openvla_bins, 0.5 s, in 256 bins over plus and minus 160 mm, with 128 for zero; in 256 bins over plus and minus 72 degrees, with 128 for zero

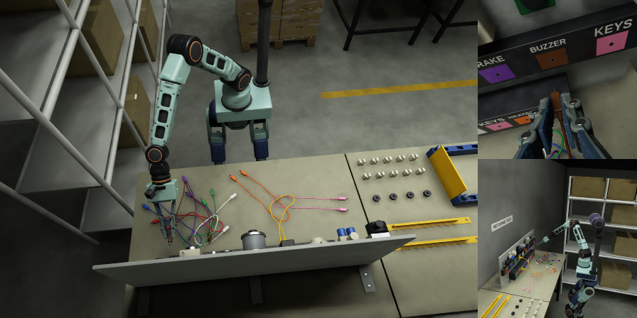R -245 256 992, 9 98 18, -99 10 -2, 13. Base. Camera 1164, -3 -53 -85

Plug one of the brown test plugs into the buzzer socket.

127 140 119 128 128 128 0 128 128 128
